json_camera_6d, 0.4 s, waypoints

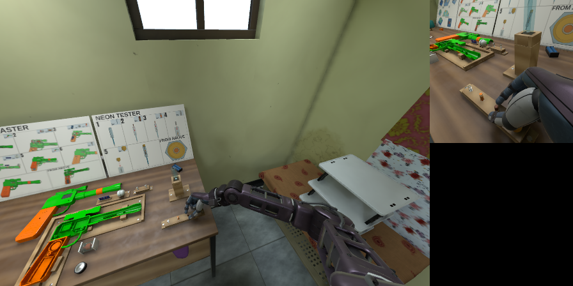R -98 265 538, -53 85 6, -66 -45 60, 6, tips 13 26 105, 13 52 105, 6 37 63, -9 34 56, -18 32 50. Base. Camera 561, 0 -80 -60
{"arm": {"position": [-0.098, 0.265, 0.538], "rotation": [-0.534, -0.278, -0.799, -0.661, -0.451, 0.599], "gripper": 0.006, "thumb": [0.013, 0.026, 0.105], "index": [0.013, 0.052, 0.105], "middle": [0.006, 0.037, 0.063], "ring": [-0.009, 0.034, 0.056], "little": [-0.018, 0.032, 0.050]}, "base": [0.000, 0.000, 0.000]}

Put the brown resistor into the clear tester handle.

{"arm": {"position": [-0.098, 0.265, 0.538], "rotation": [-0.533, -0.278, -0.799, -0.661, -0.452, 0.599], "gripper": 0.000, "thumb": [0.013, 0.034, 0.105], "index": [0.014, 0.045, 0.106], "middle": [0.006, 0.037, 0.063], "ring": [-0.009, 0.034, 0.055], "little": [-0.018, 0.033, 0.050]}, "base": [0.000, 0.000, 0.000]}
